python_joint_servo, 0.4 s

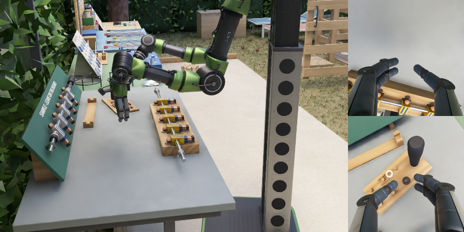R joints 3 10 95 44 -77 83, 638 -168 921, 49 2 -87, -9 -99 -7, 34, tips 0 -26 146, 12 25 147, -12 25 147. L joints 18 12 99 39 -99 112, 543 302 925, 0 1 -100, 50 -87 -1, 31, tips 0 25 145, 12 -24 147, -12 -23 147. Torso joints 680. Base. Camera 121 1869 1514, 12 -93 -35, -99 -12 -3
right.servo_j([0.048, 0.168, 1.666, 0.759, -1.344, 1.449])
right.gripper.move(0.034)
right.move_thumb(0.000, -0.026, 0.146)
right.move_index(0.012, 0.025, 0.147)
right.move_middle(-0.012, 0.025, 0.147)
left.servo_j([0.319, 0.210, 1.725, 0.685, -1.725, 1.952])
left.gripper.move(0.031)
left.move_thumb(0.000, 0.025, 0.145)
left.move_index(0.012, -0.024, 0.147)
left.move_middle(-0.012, -0.023, 0.147)
torso.move(0.680)
base.move(0.000, 0.000, 0.000)

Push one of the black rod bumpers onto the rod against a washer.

right.servo_j([-0.059, 0.198, 1.574, 0.526, -1.280, 1.422])
left.servo_j([0.319, 0.209, 1.726, 0.686, -1.726, 1.952])
left.move_thumb(0.000, 0.024, 0.145)
left.move_index(0.012, -0.023, 0.146)
left.move_middle(-0.012, -0.024, 0.147)
